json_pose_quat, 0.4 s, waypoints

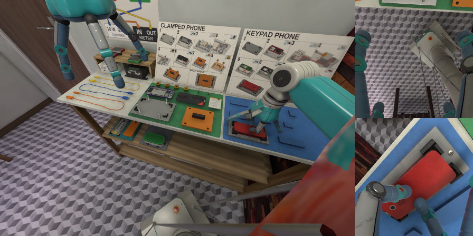R 221 -424 43, 0 0 -100, 67 -74 0, 9, tips 0 -13 119, 94 0 111, 0 10 118, -94 0 111. L 416 -47 302, 0 0 -100, 0 -100 0, 126, tips 0 73 123, 73 0 123, 0 -73 123, -73 0 123. Base. Camera 141 -40 417, 55 -33 -77, -52 -85 0
{"right": {"position": [0.221, -0.424, 0.043], "rotation": [0.002, -0.934, -0.358, -0.002], "gripper": 0.009, "thumb": [0.000, -0.013, 0.119], "index": [0.094, 0.000, 0.111], "middle": [0.000, 0.010, 0.118], "ring": [-0.094, 0.000, 0.111]}, "left": {"position": [0.416, -0.047, 0.302], "rotation": [0.000, 1.000, 0.000, -0.001], "gripper": 0.126, "thumb": [0.000, 0.073, 0.123], "index": [0.073, 0.000, 0.123], "middle": [0.000, -0.073, 0.123], "ring": [-0.073, 0.000, 0.123]}, "base": [0.000, 0.000, 0.000]}

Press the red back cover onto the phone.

{"right": {"position": [0.221, -0.425, 0.030], "rotation": [0.002, -0.932, -0.362, -0.002], "gripper": 0.026, "thumb": [0.000, -0.019, 0.124], "index": [0.097, 0.000, 0.108], "middle": [0.000, 0.020, 0.123], "ring": [-0.096, 0.000, 0.109]}}
